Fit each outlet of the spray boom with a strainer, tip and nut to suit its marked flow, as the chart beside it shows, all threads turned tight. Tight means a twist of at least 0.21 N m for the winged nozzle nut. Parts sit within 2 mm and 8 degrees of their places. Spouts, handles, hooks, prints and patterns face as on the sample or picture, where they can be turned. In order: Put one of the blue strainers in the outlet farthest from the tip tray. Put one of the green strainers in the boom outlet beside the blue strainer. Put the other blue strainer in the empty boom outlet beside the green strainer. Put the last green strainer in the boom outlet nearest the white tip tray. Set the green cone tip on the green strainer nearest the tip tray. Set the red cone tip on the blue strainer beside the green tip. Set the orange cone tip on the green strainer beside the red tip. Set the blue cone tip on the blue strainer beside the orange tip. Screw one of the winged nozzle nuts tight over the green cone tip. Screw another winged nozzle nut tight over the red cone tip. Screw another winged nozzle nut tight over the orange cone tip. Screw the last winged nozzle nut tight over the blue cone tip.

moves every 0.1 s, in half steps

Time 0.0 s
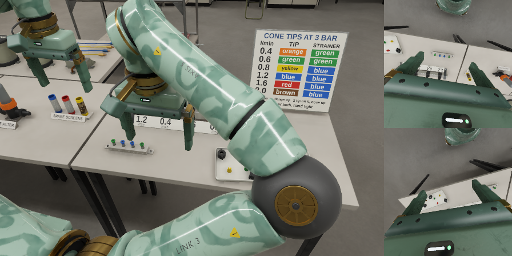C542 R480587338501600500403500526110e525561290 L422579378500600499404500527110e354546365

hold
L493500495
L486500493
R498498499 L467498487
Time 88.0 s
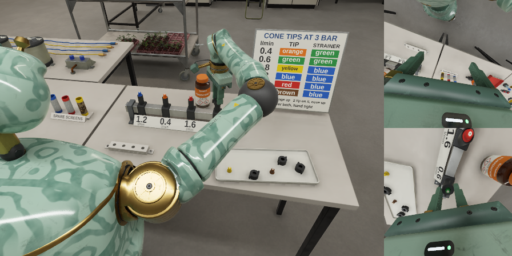C542 R519638441500600501476499597028e534585370 L378579378500600500400500506110e313550364

R502504497497622501500
R502504497497622501500
R502504497497622501500
R501504496497624501500
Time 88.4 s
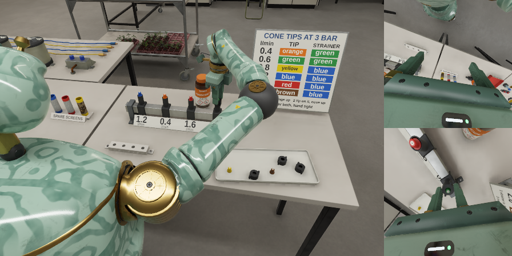C542 R519638441501600501560499580028e535587370 L378579378500600500400500506110e313550364

R501504496497624501500
R501504496496624502500
R501504496496624502500
R498504496498622503500
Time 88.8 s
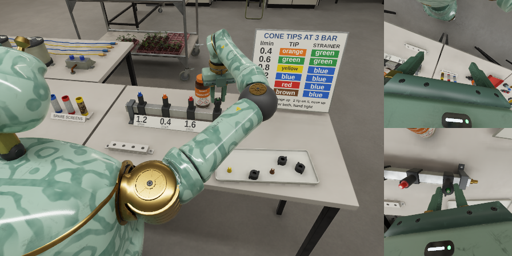C542 R519638441501600501600499503028e535589371 L378579378500600500400500506110e313550364

R498504496499622502500
R498504496499624502500
R498504496498624503500
R498504496498622503500
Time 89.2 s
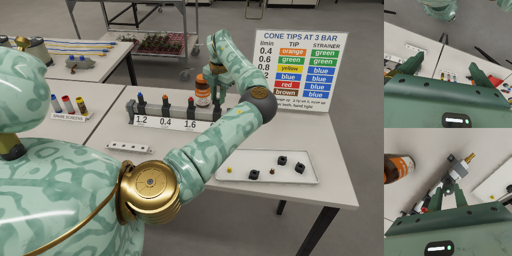C542 R519638441501600501565500424028e535591371 L378579378500600500400500506110e313550364

R498504496498622503500
R498504496497622501500
R498504496497622501500
R498504496497624501500
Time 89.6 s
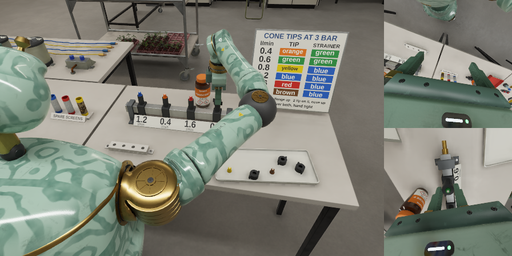C542 R519638441501600501482501402028e535594371 L378579378500600500400500506110e313550364

R498504496498624503500
R498504496498622503500
R498504496496622502500
R498504496496622502500
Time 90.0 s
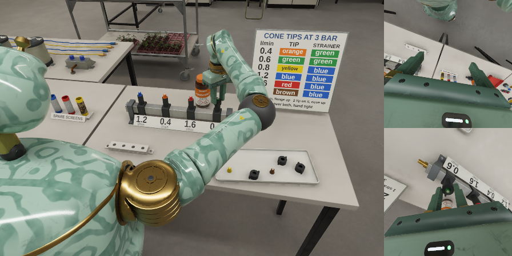C542 R519638441501600501412501453028e535597372 L378579378500600500400500506110e313550364

R498504496496618502500
R498504496498596503500
R499504497499568502500
R499504497499536502500
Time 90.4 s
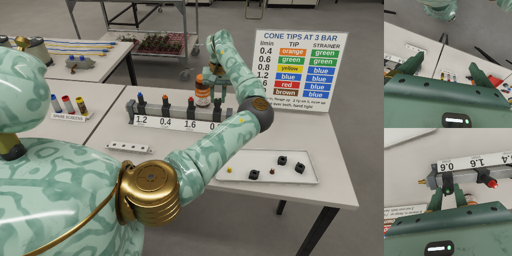C542 R519638441501600501401501512028e535600373 L378579378500600500400500506110e313550364

hold
hold
R499504497499498502519
R499504497499490502500
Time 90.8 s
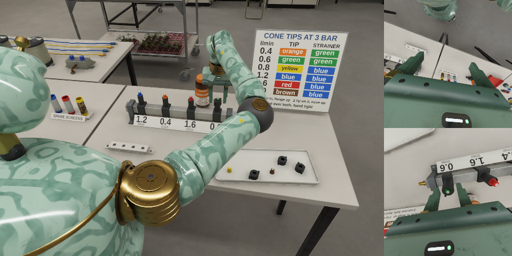C542 R519638441501600500401501513047e535600373 L378579378500600500400500506110e313550364

R499504497499466502500
R498500499500440500500
R500498500500412500500
R500500500502392501500
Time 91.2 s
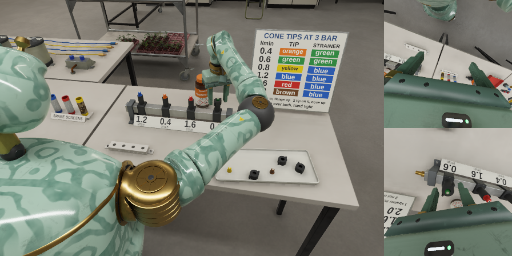C542 R519639441500600500407500463047e535599372 L378579378500600500400500506110e313550364

R500502500502382501500
R500500500501380498500
R500500500501382498500
R500500500502382501500
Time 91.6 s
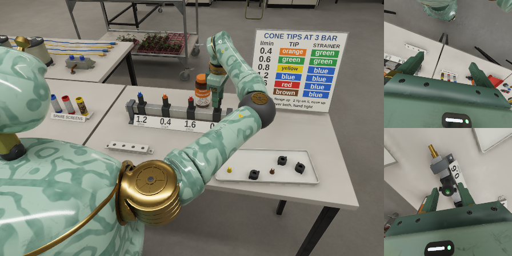C542 R519639441501600500469500405047e535596372 L378579378500600500400500506110e313550364

R501500498502380501500
R501502498503382499500
R500500500503382499500
R500500500500380500500
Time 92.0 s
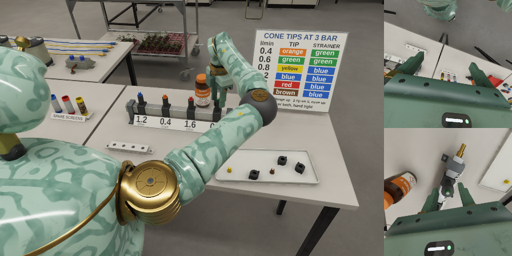C542 R519640441500600500553500416047e535593371 L378579378500600500400500506110e313550364

R500498500500380500500
R498500499501382498500
R500498500503382499500
R501498498502382501500
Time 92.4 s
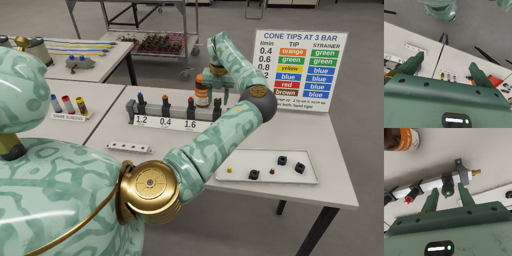C542 R519640441500600500599500487047e535591371 L378579378500600500400500506110e313550364

R501498498502380501500
R499500497500380500500
R500500500501380498500
R500498500503382499500
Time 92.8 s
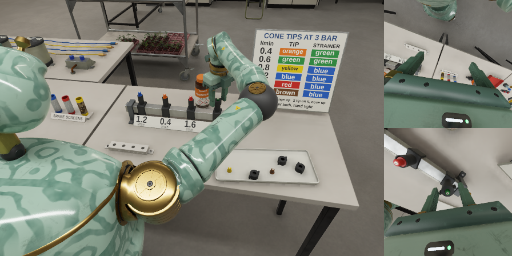C542 R519640441501600500573499568047e535588371 L378579378500600500400500506110e313550364

R498498499502382501500
R501498498500380500500
R501498498500382500500
R500498500500382500500
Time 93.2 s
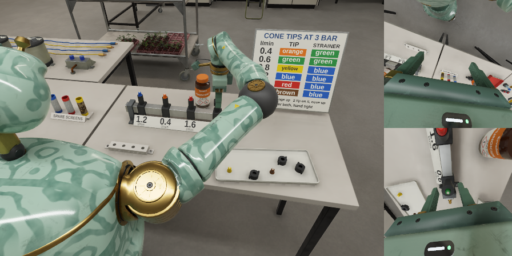C542 R519640441500600500494500600047e534586370 L378579378500600500400500506110e313550364

R500498500503380499500
R498500499503386499500
R499500497500410500500
R500498500500440500477
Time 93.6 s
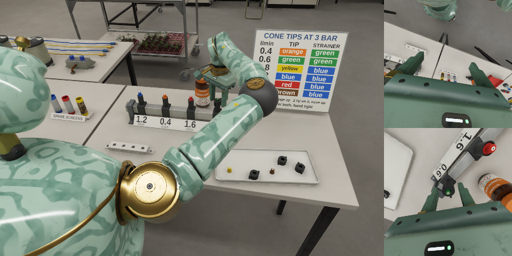C542 R519640441500600500429500570047e534585370 L378579378500600500400500506110e313550364

R500498500500464500500
R498498499500482500500
R499498497500494500500
R499498497500498500500
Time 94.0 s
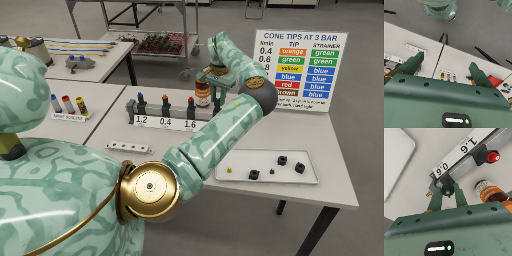C542 R519640441500600500420500560028e534585370 L378579378500600500400500506110e313550364

R499498497500500500494
hold
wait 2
R499498497498530499500
R499500497498562499500
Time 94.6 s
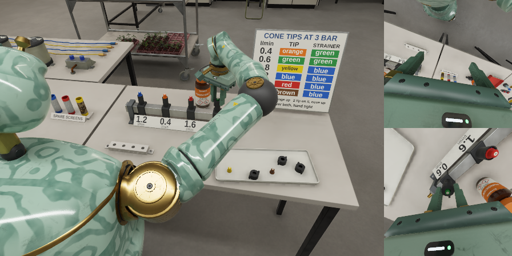C542 R519640441500600500430500571028e534585370 L378579378500600500400500506110e313550364

R499500497500592500500
R499500497500610500500
R499500497497618501500
R499500497497620501500
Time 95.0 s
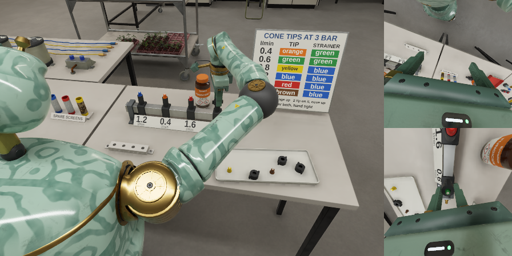C542 R519640441500600500502500600028e535586370 L379579378500600500400500506110e313550364

R499500497499622502500
R497500498499620502500
R497500498497620501500
R498500499497622501500
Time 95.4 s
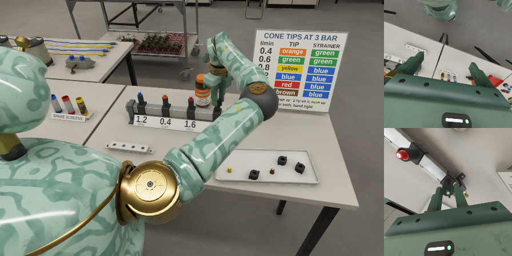C542 R519640441501600501572499570028e535588370 L379579378500600500400500506110e313550364

R498500499499620502500
R498500499499620502500
R498500499499622502500
R498500499501622503500
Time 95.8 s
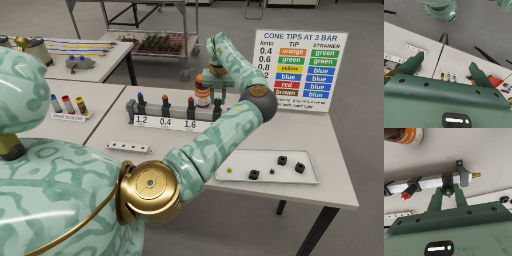C542 R519640441501600500597499477028e535590371 L378579378500600500400500506110e313550364

R498500499501620503500
R498500499499620502500
R499500497499620502500
R499500497499620502500
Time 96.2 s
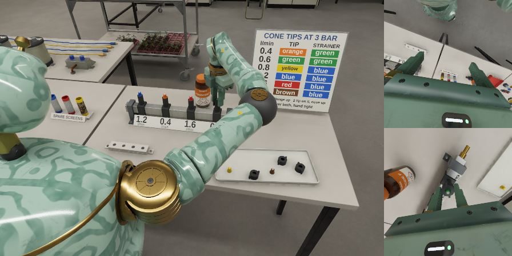C542 R519640441501600500544500410028e535593371 L378579378500600500400500506110e313550364

R501500498499622502500
R499500497499622502500
R499500497500620500500
R501500496497620501500
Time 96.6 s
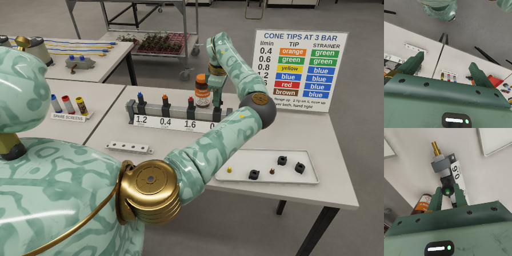C542 R519640441501600501458501409028e536596371 L378579379500600500400500506110e313550364

R501500496497620501500
R501502496497620501500
R499502494497622501500
R499502494497616501500
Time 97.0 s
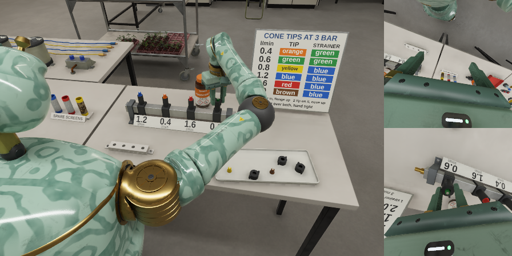C542 R519640441501600501403501475028e535599372 L378579379500600500400500506110e313550364

R499502494498590503500
R499502494499562502500
R499502494499532502500
hold
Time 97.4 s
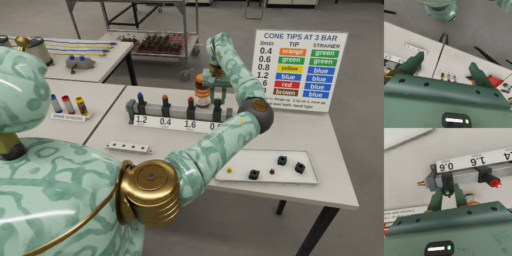C542 R519640441501600501401501514028e535601372 L378579378500600500400500506110e313550364

hold
R497502493499496502519
R497502493499490502500
R499500494499466502500
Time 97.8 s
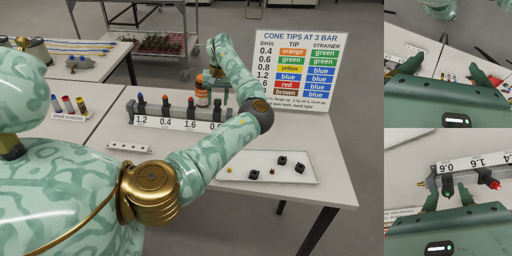C542 R519640441500600500400500508047e535601372 L378579378500600500400500506110e313550364

R501498498500438500500
R500498500500410500500
R500498500500390500500
R500498500500382500500
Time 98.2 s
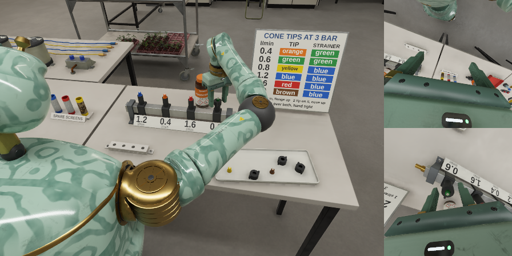C542 R519640441500600500418500443047e535598372 L378579378500600500400500506110e313550364

R500498500502382501500
R500498500502380501500
R501498498503380499500
R500498500503380499500
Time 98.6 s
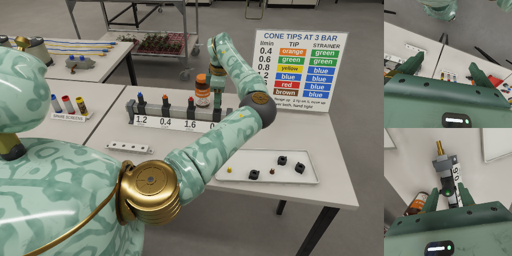C542 R519640441500600500492500400047e536595371 L378579378500600500400500506110e313550364

R500498500501380498500
R500498500500382500500
R498500499500382500500
R499498497502380501500
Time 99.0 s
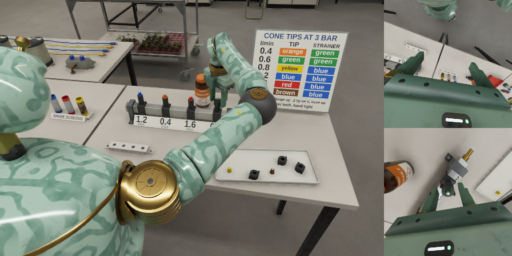C542 R519640441500600500572499430047e535592371 L378579378500600500400500506110e313550364

R501498498503380499500
R501498498503382499500
R500500500500382500500
R500498500500380500500
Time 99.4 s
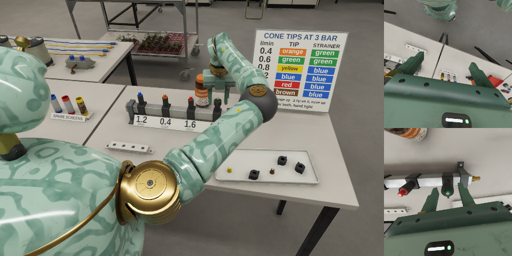C542 R519640441500600500600500499047e535590371 L378579378500600500400500506110e313550364

R500498500502380501500
R499498497502380501500
R501498498501382498500
R500500500501380498500
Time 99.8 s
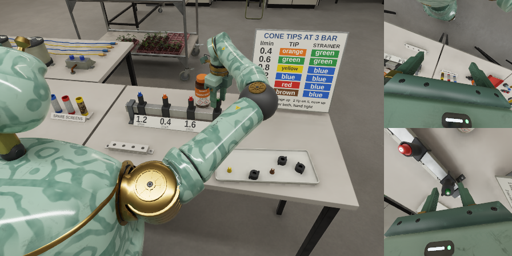C542 R519640441501600500555500583047e535588371 L378579378500600500400500506110e313550364

R500498500502380501500
R498498499502382501500
R501498498501382498500
R501500498501380498500
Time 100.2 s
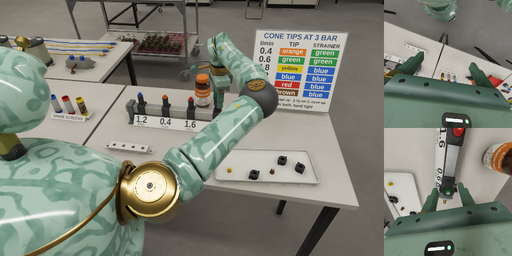C542 R519640441501600500471500596047e535586370 L378579378500600500400500506110e313550364

R500498500500384500500
R500498500500410500500
R498498499500440500473
R498500499500464500500
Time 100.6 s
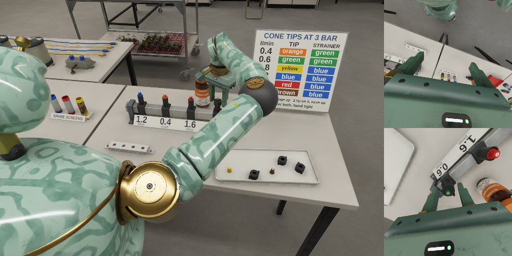C542 R519640441500600500422500563031e534585370 L378579378500600500400500506110e313550364

R498500499500482500500
R501500498500494500500
R501500498500498500500
hold
R501500498500500500490
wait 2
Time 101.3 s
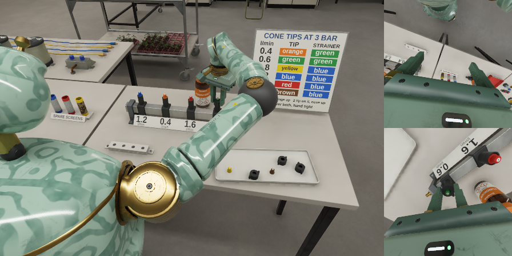C542 R519640441500600500419500559028e534585370 L378579378500600500400500506110e313550364

R501500498500530500500
R501500498500564500500
R501500498500594500500
R499500497499612502500
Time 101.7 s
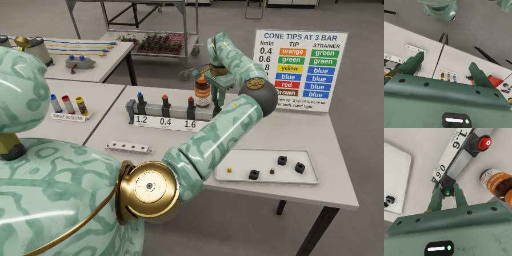C542 R519640441500600500450500586028e534585370 L378579378500600500400500506110e313550364

R499500497499620502500
R499500497497622501500
R499500497497622501500
R499500497499622502500
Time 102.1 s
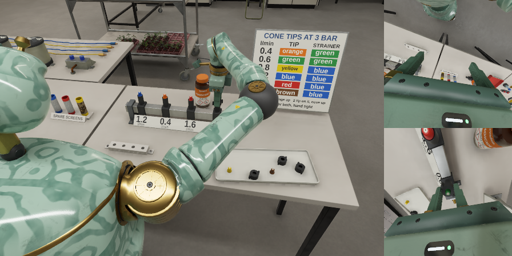C542 R519640441501600501535499594028e535587370 L378579378500600500400500506110e313550364

R499500497499620502500
R499500497497620501500
R499500497498622503500
R499500497498622503500
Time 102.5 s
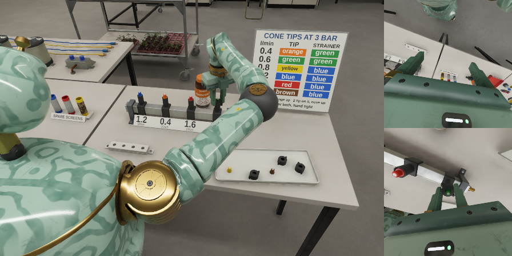C542 R519640441501600501595499532028e535589371 L378579378500600500400500506110e313550364

R499500497498622503500
R499500497498622503500
R499500497499622502500
R499500497499622502500
